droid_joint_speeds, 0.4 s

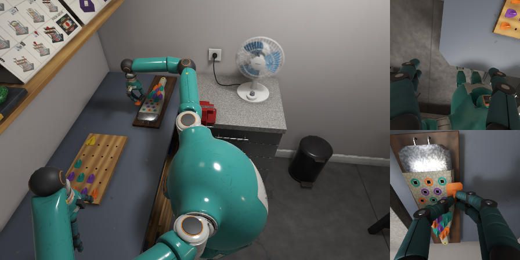R joints 110 118 -90 94 100 -89 9, 377 -605 115, -2 -11 -99, 98 -17 0, 1, tips 0 -9 146, 12 10 146, -12 8 147. L joints 123 72 -54 108 -59 115 -16, 400 189 282, 0 0 -100, 0 -100 0, 126, tips 0 75 145, 12 -74 147, -12 -74 147. Torso joints 412. Base. Camera 53 495 1002, 0 -69 -73, -100 2 -2

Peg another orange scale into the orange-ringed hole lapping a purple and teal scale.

[0.04, 0.27, -0.19, -0.22, -0.01, 0.07, -0.49, 1.00, 0.000, 0.000, 0.000, 0.000, 0.000, 0.000, 0.000, 0.000, 0.000, 0.00, 0.00, 0.00, 0.00, 0.00, 0.00, 0.00, 0.00, 0.000, 0.000, 0.000, 0.000, 0.000, 0.000, 0.000, 0.000, 0.000, 0.000, 0.000, 0.000, 0.000]
